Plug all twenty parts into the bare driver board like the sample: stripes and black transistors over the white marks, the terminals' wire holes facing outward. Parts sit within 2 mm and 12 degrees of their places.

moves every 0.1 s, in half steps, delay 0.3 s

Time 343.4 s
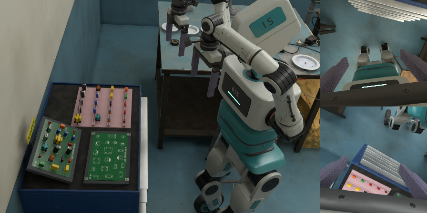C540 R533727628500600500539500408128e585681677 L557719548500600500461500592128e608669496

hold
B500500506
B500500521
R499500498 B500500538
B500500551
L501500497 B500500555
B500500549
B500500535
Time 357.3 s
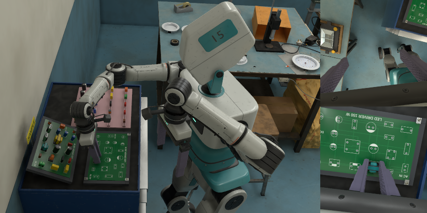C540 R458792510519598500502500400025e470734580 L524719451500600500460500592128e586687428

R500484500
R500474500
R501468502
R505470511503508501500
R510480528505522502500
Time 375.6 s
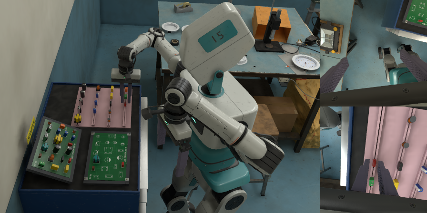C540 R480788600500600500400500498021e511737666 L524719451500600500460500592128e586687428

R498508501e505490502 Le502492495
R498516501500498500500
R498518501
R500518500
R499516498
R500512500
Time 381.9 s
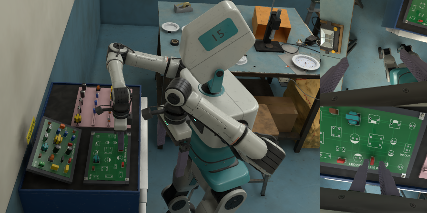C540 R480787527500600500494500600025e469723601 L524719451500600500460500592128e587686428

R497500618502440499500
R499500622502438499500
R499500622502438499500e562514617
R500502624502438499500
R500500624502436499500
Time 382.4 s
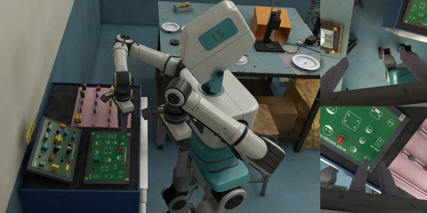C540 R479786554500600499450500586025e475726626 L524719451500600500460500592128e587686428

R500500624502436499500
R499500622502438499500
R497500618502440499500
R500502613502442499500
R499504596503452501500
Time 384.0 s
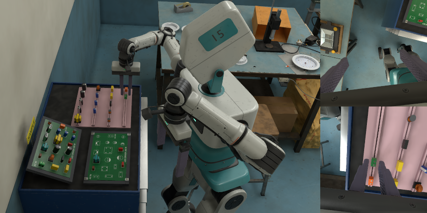C540 R479789614500600500400500498025e525738671 L524719451500600500460500592128e587686428

R500512500
hold
hold
hold
R500500500500500500475
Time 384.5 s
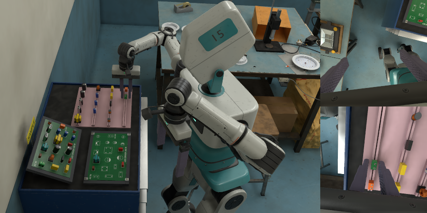C540 R479793615500600500400500498025e526738672 L524719451500600500460500592128e587686428

hold
hold
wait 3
R500494500
R500482500
R498470496
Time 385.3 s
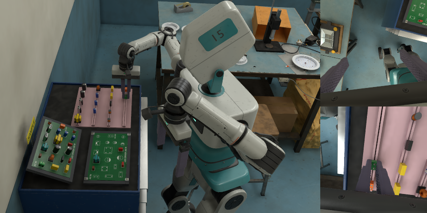C540 R479794615500600500400500498012e526738672 L524719451500600500460500592128e587686428

R498462490500504500500
R494464470500512500500
R491472443500520500500
R486484415500530500500
R480494391500538500500
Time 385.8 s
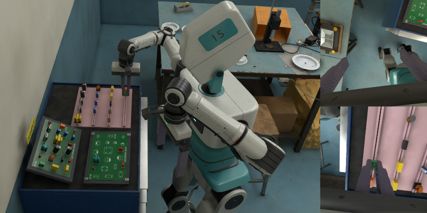C540 R479788614500600500400500499012e524738671 L524719451500600500460500592128e587686428

R479500379500542500500e389472427
R479502377498546501500e397470415
R479498377498546501500e408474411
R480500374498546501500e416476398
R478500375498546501500e429476393
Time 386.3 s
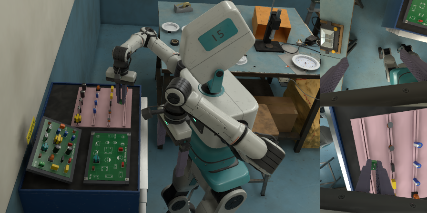C540 R474784589500600501404500529012e498733658 L524719451500600500460500592128e587686428

R478500375498546501500
R478500375498546501500
R478500375497546503500
R476502376497546503500
R476502376498546501500
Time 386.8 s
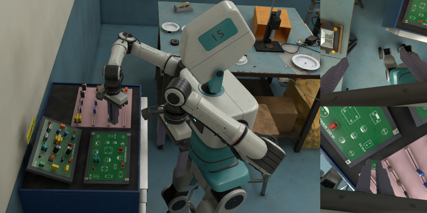C540 R469783554501600501426500567012e475726628 L524719451500600500460500592128e587686428

R476500376498546501500
R476500376499546503500
R477504377499544503500
R477510384497542503500
R478516405497534503500
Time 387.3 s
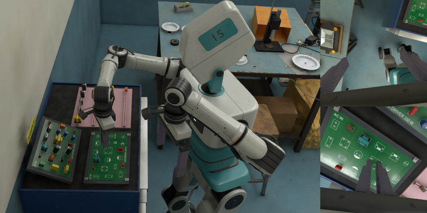C540 R463783520501600501461500592012e469723594 L524719451500600500460500592128e587686428

R482522436499524503500
R489524463499516503500
R491520484
R494512496498502501500
hold
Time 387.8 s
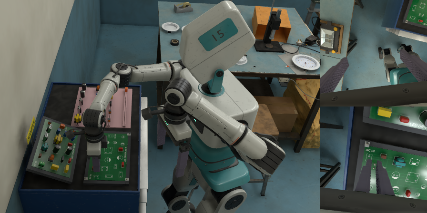C540 R459787492501600501494499600012e476725564 L524719450500600500460500592128e587686428

hold
hold
R500504500
R501510502
R501514502
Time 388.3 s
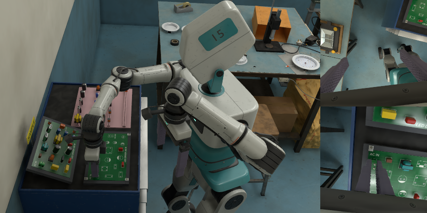C540 R458790490500600500498500600012e477726562 L524719451500600500460500592128e587686428

R500514500
R500512500
R500514500
hold
hold
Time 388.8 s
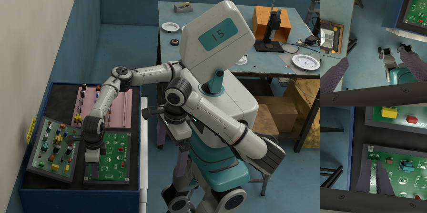C540 R458792490500600500498500600012e477727562 L524719451500600500460500592128e587686428

R500504500
R500494500
hold
R502494499
hold
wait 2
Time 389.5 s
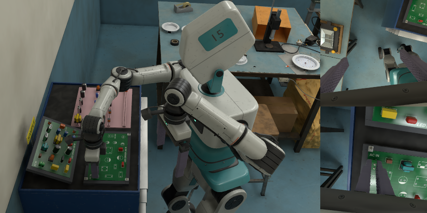C540 R458791490500600500498500600012e477727562 L524719451500600500460500592128e587686428

R502500499
R502502499
hold
R500506500
R500508500
R500508500
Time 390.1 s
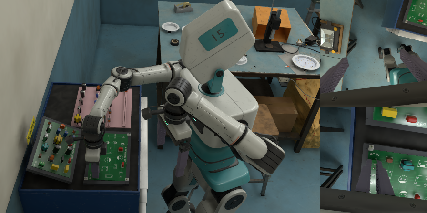C540 R458791490500600500498500600012e477727562 L524719451500600500460500592128e587686428

R500508500
R500506500
hold
hold
R500500500500500500513
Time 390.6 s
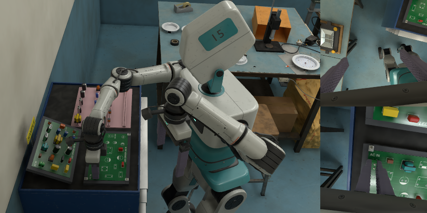C540 R458793490500600500498500600012e477728562 L524719451500600500460500592128e587686428

hold
hold
hold
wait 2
R500494500
R500484500
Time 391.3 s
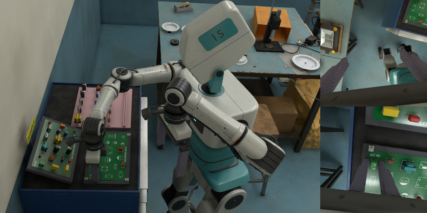C540 R458793490500600500498500600025e477728562 L524719451500600500460500592128e587686428

R500472500
R501464502
R501468513500504500500
R503478529500510500500
R508488555500518500500
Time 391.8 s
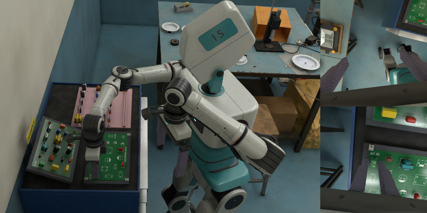C540 R458789490500600500498500600025e477726562 L524719451500600500460500592128e587686428

R513496588500528500500
R516500610499534498500
R518500620499538498500e481490625
R519500624502540499500
R520500626502542499500
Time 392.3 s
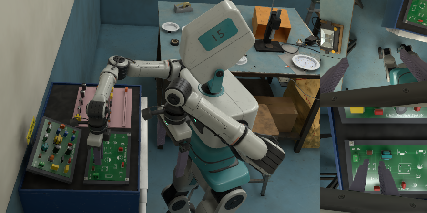C540 R460784505499600500515500599025e472723576 L524719451500600500460500592128e587686428

R518500627501542497500
R519502629503540497500
R518502627503540497500
R518500627501542497500
R518500627502542499500
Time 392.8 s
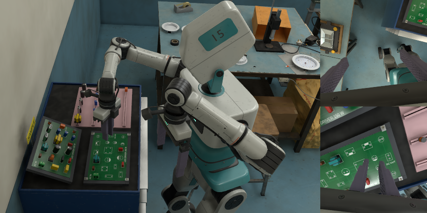C540 R465784539499600499551501586025e471722612 L524719451500600500460500592128e587686428

R518500627502540499500
R518500627504540498500
R519500629503542497500
R519500629501542497500
R518500627502540499500
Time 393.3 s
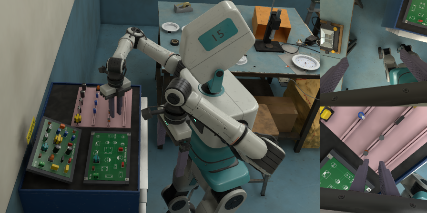C540 R471784574499600499580501560025e485727645 L524719451500600500460500592128e587686428

R518502627502540499500
R518504627502540499500
R516508617502536499500e600540532
R515512598502532499500e582532520
R510514570504524498500e560512514
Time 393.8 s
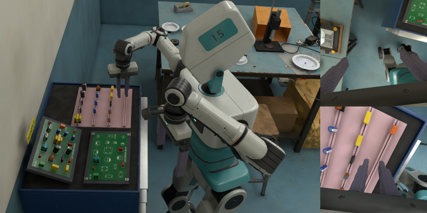C540 R476785609500600499597501525025e514737668 L524719451500600500460500592128e587686428

R504512542504512498500e533496506
R500508520502504499500e517494504
R500504506
hold
hold
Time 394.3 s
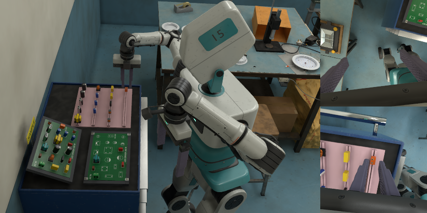C540 R479787629500600500600500503025e535743673 L524719451500600500460500592128e587686428

hold
R496508500
R494516500
R496520502
R500520500
R500516500
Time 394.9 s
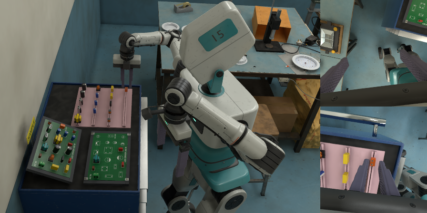C540 R479788629500600500600500503025e535742673 L524719451500600500460500592128e586686428

R500510500
hold
R500502500
hold
hold
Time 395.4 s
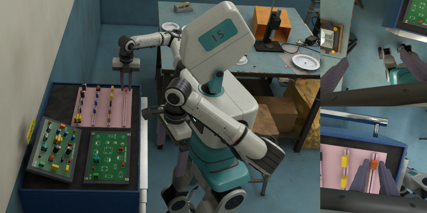C540 R478793629500600500600500503025e536742674 L524719451500600500460500592128e586686428

R500500500500500500475
hold
hold
hold
R500498500
R500490500
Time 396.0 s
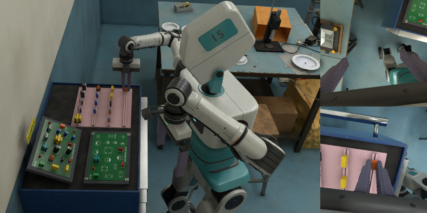C540 R478793629500600500600500503012e536742674 L524719451500600500460500592128e586686428

R500482500
R500474494500498500500
R498470484500492500500
R493478457500476500500
R490490428500460500500
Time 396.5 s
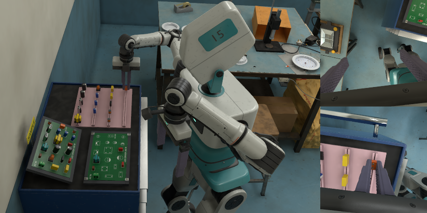C540 R478790629500600500600500503012e536742673 L524719451500600500460500592128e586686428

R486498404500448500500
R484500385500438500500
R483500377500434500500
R483500377497432499500
R483500377497432499500e396476427
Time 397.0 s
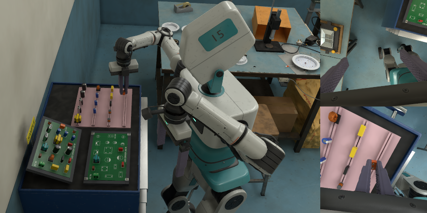C540 R475786611500600501593500537012e521738670 L524719451500600500460500592128e586686428

R483500377498434501500e405470418
R483500377498434501500e411478407
R482500380498434501500e422488402
R482502384498436501500e435488397
R484504394498442501500
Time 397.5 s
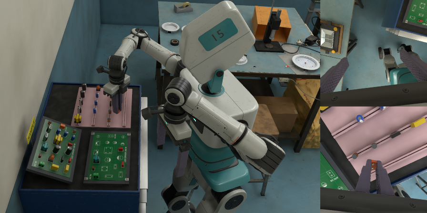C540 R471787576500600501551499586012e490731651 L524719451500600500460500592128e587686428

R488508418498456501500
R491512447496472502500
R494512476496486502500
R497508493
R497504499500500500500
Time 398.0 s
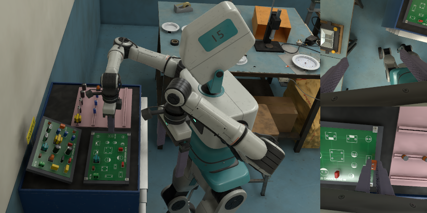C540 R467788549500600501502499600012e473729624 L524719450500600500460500592128e586686428

hold
hold
hold
R501504502
R503508501
R502512499
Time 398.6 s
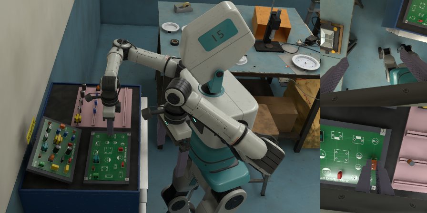C540 R467789547500600500498500600012e472730621 L524719451500600500460500592128e586686428

R500516500
R500514500
R500510500
hold
hold
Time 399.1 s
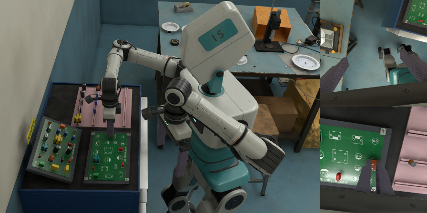C540 R467792547500600500498500600012e472731621 L524719451500600500460500592128e586686428

hold
R500504500500500500513
hold
hold
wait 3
R500496500
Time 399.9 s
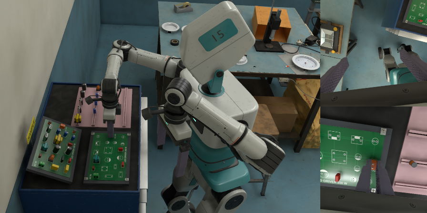C540 R467793547500600500498500600012e472731622 L524719451500600500460500592128e586686428

R500486500
R500476500
R500470500
R499474503
R497486508
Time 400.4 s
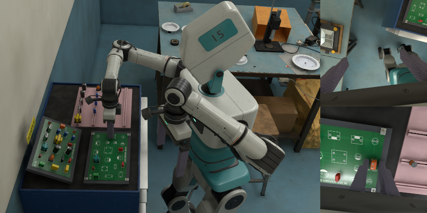C540 R467792547500600500498500600025e472731622 L524719451500600500460500592128e586686428

R494494526
R491498551
R488500570
R486500582
R486502575
